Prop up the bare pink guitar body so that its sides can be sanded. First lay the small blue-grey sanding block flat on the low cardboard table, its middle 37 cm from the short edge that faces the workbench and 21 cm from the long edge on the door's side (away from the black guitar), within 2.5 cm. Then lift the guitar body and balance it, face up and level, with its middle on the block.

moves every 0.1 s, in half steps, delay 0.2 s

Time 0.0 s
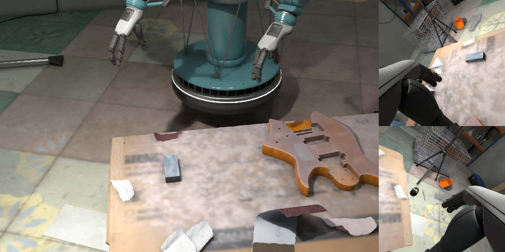C537 R451670566500600500438500421096t515488623i521606624m504606625e416593630 L552677550500600500562500578096t515512623i521394624m504394625e618615618

hold
R500508500 L500506500
R500524500e495522493 L500522500e497514499
R500538500502500499500e489538487 L500534500502500499500e496524500
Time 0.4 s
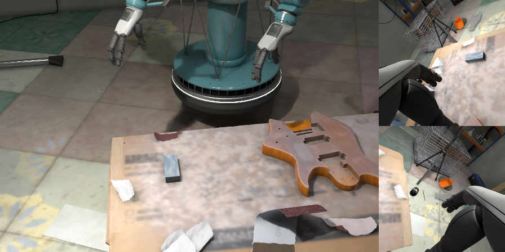C537 R451670566500600500438500421096t515488623i521606624m504606625e416593630 L552677550500600500562500578096t515512623i521394624m504394625e618615618

R500538500e486540486 L500536500e494526502
R500518500498500501500e490526491 L500522500498500501500e497518503
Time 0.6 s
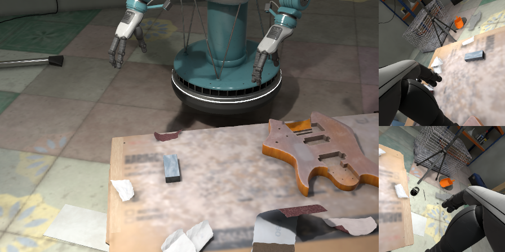C537 R451676566501600501438501422096t515488623i521606624m504606625e415597629 L552682550500600501562499578096t515512623i521394624m504394625e618618618

R500502500 Le499506503
R500498500 L500500500
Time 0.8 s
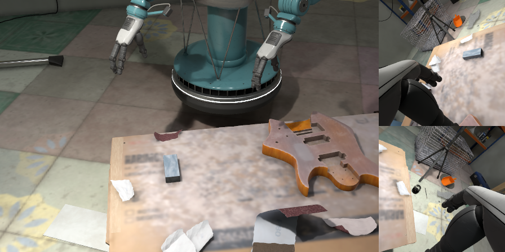C537 R451677566500600500438500421096t515488623i521606624m504606625e413600628 L552684551500600500562500578096t515512623i521394624m504394625e617620619

hold
hold
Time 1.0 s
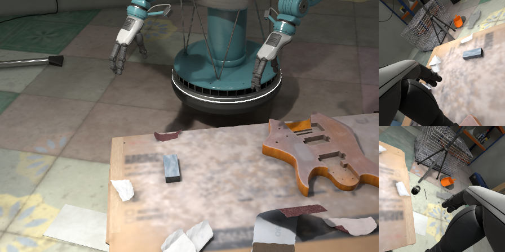C537 R451677566500600500438500421096t515488623i521606624m504606625e413600628 L552684551500600500562500578096t515512623i521394624m504394625e617620619

hold
L479510491497506497500t500497501i500503501m500504500
L457522482496514495500t500491501i500509501m500509500
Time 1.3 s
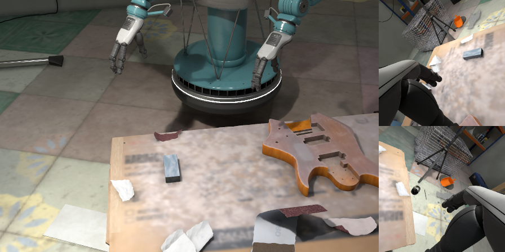C537 R451677566500600500438500422096t515488623i521606624m504606625e413600628 L552684550500600500562500578096t515512623i521394624m504394625e617620619

L436536473493520492500t500489501i500511501m500512500
L421544468490524491500t500488500i500512500m500512500
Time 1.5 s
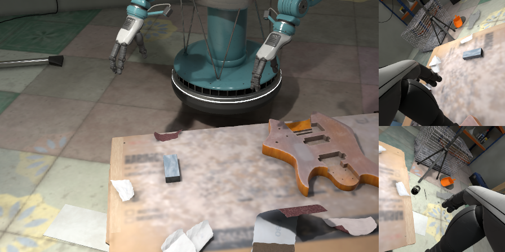C537 R451677566500600500438500422096t515488623i521606624m504606625e413600628 L549685549501600499565500576096t515511624i521396625m504396625e616623614

L411546463489526489500t500497500i500501500m500501500
L408548462488528490500t500483501i500510501m500506500
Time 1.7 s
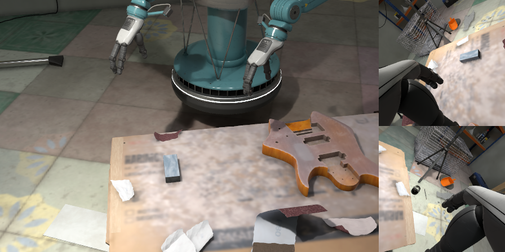C537 R451677566500600500438500422096t515488623i521606624m504606625e413600628 L541690546504600495571500571083t515502625i521405626m504404625e611630607

L407548463486530492500t500496500i500504500
L407548465486530492500t500488500i500507500m500505500
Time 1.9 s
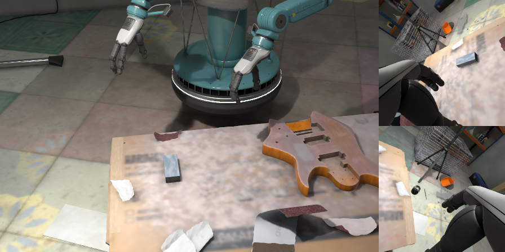C537 R451677566500600500438500422096t515488623i521606624m504606625e413600628 L529696540509599489579500561076t515497625i521407626m504406625e604636599

L409548464486528492500t501477497i500514499m500509499
L408550462487528494500t500499500i500501500m500502500
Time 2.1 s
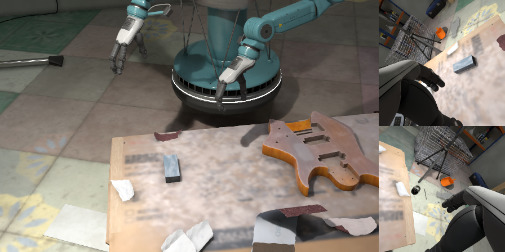C537 R451677566500600500438500422096t515488623i521606624m504606625e413600628 L522700537510598485584500554065t515491625i521413626m504410625e596641592

L408550462485528495500t500510500i500496500m500499500
L409548464485528495500
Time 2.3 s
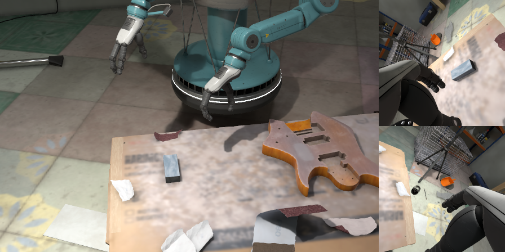C537 R451677566500600500438500422096t515488623i521606624m504606625e413600628 L512706533512597479589499545048t516480624i521420626m504415625e587646587

L410550466486528497500
L414554466487528499500
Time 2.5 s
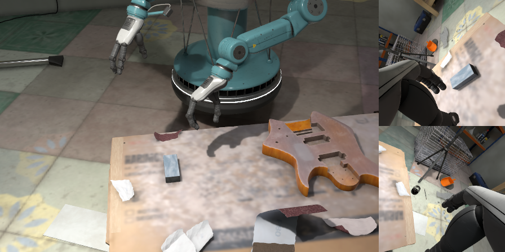C537 R451677566500600500438500422096t515488623i521606624m504606625e413600628 L502711529511595472593499536061t515489625i521414626m504413625e578649583

L427556470487524499500
L439556476489520500500
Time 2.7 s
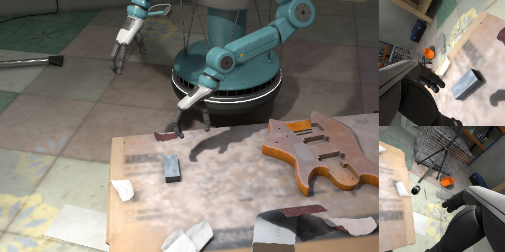C537 R451677566500600500438500422096t515488623i521606624m504606625e413600628 L492717525510594466597499525067t515494625i521412626m504412625e568650579

L458548484494514500500
L477534490496506500500
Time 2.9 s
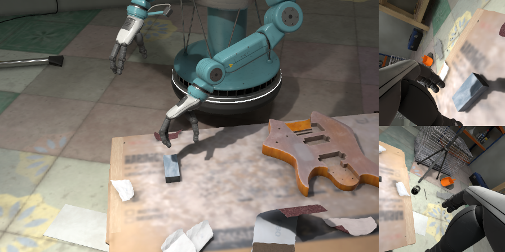C537 R451677566500600500438500422096t515488623i521606624m504606625e413600628 L485723521507592461599499517068t515495625i521412626m504412625e560650576

L490518495498502501500
hold
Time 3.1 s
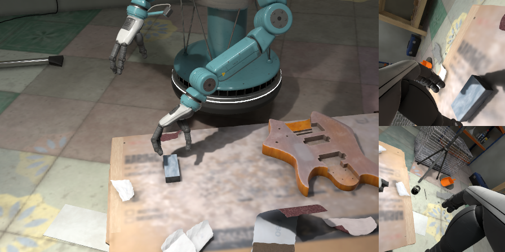C537 R451677566500600500438500422096t515488623i521606624m504606625e413600628 L481727519506591459599500513068t515495625i521412626m504412625e555650575

hold
hold
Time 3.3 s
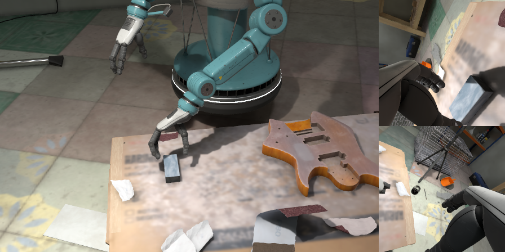C537 R451677566500600500438500422096t515488623i521606624m504606625e413600628 L480729519505591458599500512068t515495625i521412626m504412625e554650575

hold
L498516505500502500500t500498499i500501499m500503500
L495534510t500496499i500503499m500505500
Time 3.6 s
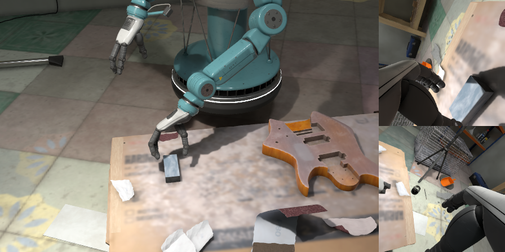C537 R451677566500600500438500422096t515488623i521606624m504606625e413600628 L480729519505591458599500512068t515495625i521412626m504412625e554650575

L495546510t500496500i500503500m500505500
L496552506t500499500i500501500m500501500
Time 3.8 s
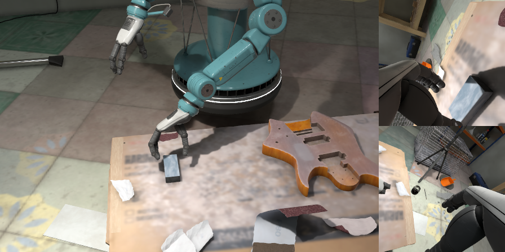C537 R451677566500600500438500422096t515488623i521606624m504606625e413600628 L480731520505591458599500511066t515494624i521413625m504413625e552650575

L498546505t500491500i500506500m500502500
L500530500t500498500i500502500m500502500
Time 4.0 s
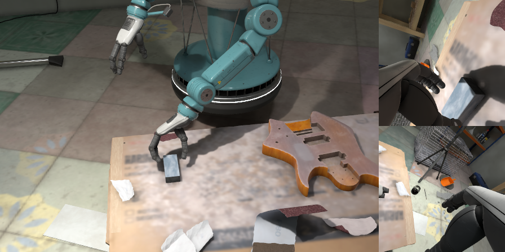C537 R451677566500600500438500422096t515488623i521606624m504606625e413600628 L479737521505591458599500511061t516491624i521415625m504416625e547650575

L501514497t500494500i500504500
Lt500486498i500509499m500507499
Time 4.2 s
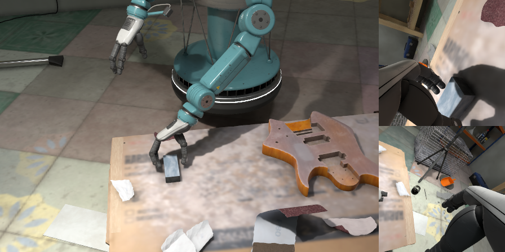C537 R451677566500600500438500422096t515488623i521606624m504606625e413600628 L479741521505591458599500511056t516488624i521418625m504416625e543649574

Lt499501500i500501500m500501500
Li500498500
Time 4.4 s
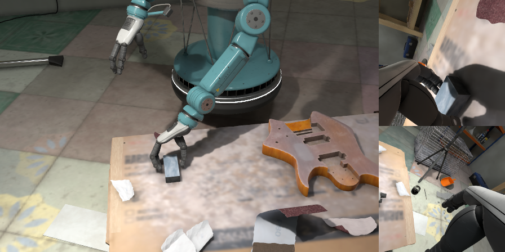C537 R451677566500600500438500422096t515488623i521606624m504606625e413600628 L479742521505591458599500511053t516486624i521419625m504418625e542649574

Lt500509501
Lt500496500i500505500m500504500
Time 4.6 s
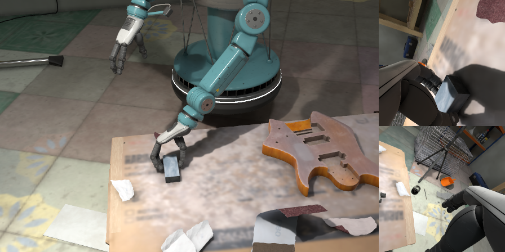C537 R451677566500600500438500422096t515488623i521606624m504606625e413600628 L479742521505591458599500511046t515482624i521422625m504421625e542649574

Lt500495500i500505500
Lt500494500i500505500m500505500
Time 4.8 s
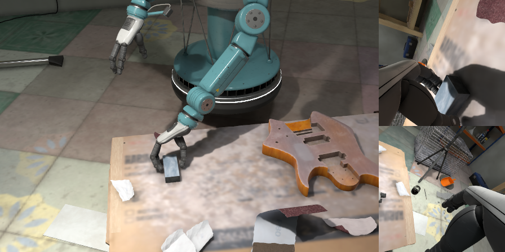C537 R451677566500600500438500422096t515488623i521606624m504606625e413600628 L479742521505591458599500511054t515488624i521419625m504419625e542649574

Lt500496500i500505500m500505500
Lt500496500m500505500
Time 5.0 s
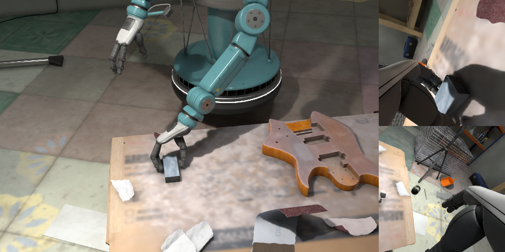C537 R451677566500600500438500422096t515488623i521606624m504606625e413600628 L479742521505591458599500511045t515483624i521424625m504423625e542649574

Lt500501500i500499500m500505500
Lt501490498i500505499m500502499
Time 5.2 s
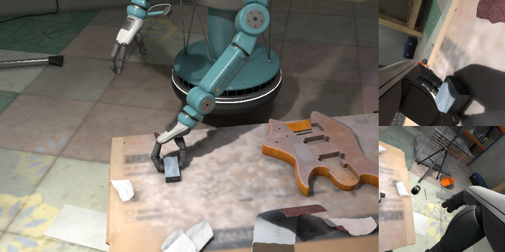C537 R451677566500600500438500422096t515488623i521606624m504606625e413600628 L479742521505591458599500511041t515482624i521426625m504426625e542649574

Lt502474494i499515497m500506498
Lt504461487i499524493m500511496
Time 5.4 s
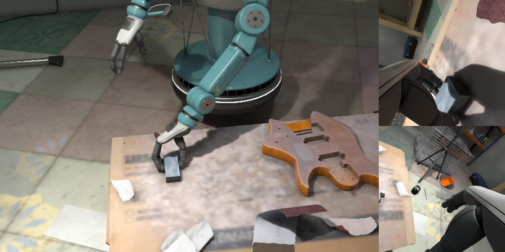C537 R451677566500600500438500422096t515488623i521606624m504606625e413600628 L479742521505591458599500511042t515483625i521425625m504427626e542649574

Lt503462487i499525493m500513496
L499496503t504463486i500527492m500515496
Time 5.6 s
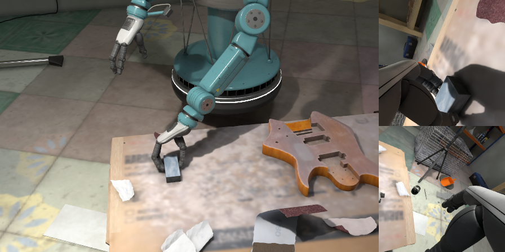C537 R451677566500600500438500422096t515488623i521606624m504606625e413600628 L479742521505591458599500511038t515479624i521427625m504426625e542649574

L501478502t503464486i500527491m501515495
L515462501500498500500
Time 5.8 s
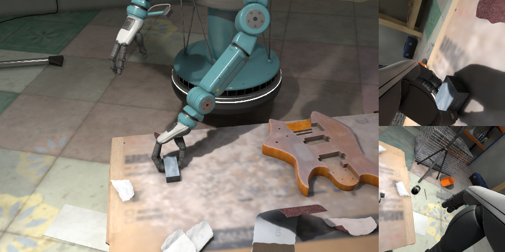C537 R451677566500600500438500422096t515488623i521606624m504606625e413600628 L479742521505591458599500511035t515477624i521427625m504427625e543649574

L549462500500494500500
L579472504500490500500
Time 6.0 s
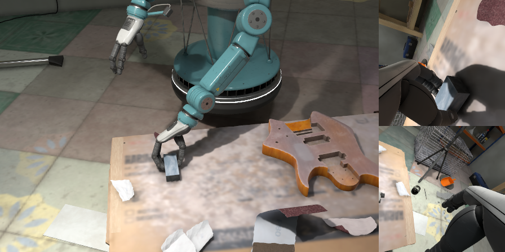C537 R451677566500600500438500422096t515488623i521606624m504606625e413600628 L479739521505591458599500511034t515477624i522428625m505428625e549651576

L596486506500486500500
L603496506498486501500
